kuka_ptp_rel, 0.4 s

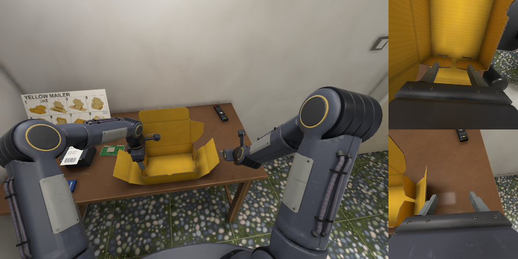R joints -1 34 -12 122 10 -21 -24, 523 -252 114, 67 0 -74, -1 -100 0, 80. L joints 5 52 15 83 -41 54 -58, 554 165 86, 3 1 -100, -100 -1 -3, 71. Torso joints 569. Base. Camera 52 -12 765, 70 -9 -71, -13 -99 0

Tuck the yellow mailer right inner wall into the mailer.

R: PTP_REL {A1 0.61, A2 0.65, A3 0.35, A4 -0.21, A5 -0.53, A6 -0.47, A7 0.29}
L: GRIP(72.0)
